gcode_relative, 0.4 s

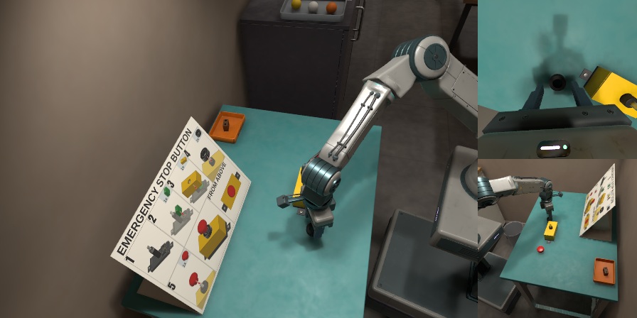R 472 363 41, 2 0 -100, 66 -75 1, 56. Base. Camera 349 817 893, 38 -52 -77, -87 -48 -11

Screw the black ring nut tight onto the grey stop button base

G91 G1 X0.2 Y-0.8 Z-6.3
